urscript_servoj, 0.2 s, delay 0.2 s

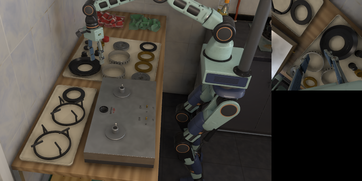R joints 3 61 12 53 -6 73 -52, 664 44 918, -11 7 -99, 83 -54 -13, 63. Torso joints 376. Base. Camera 302 1352 1785, 8 -78 -62, -99 -15 5
servoj([0.0519, 1.0592, 0.2064, 0.9184, -0.1104, 1.2812, -0.9008])
rq_move(139)
set_torso([0.376])
set_base([0.000, 0.000, 0.0000])

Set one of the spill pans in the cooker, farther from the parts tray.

servoj([0.0561, 1.2512, 0.2028, 0.6530, -0.1305, 1.3479, -0.9862])
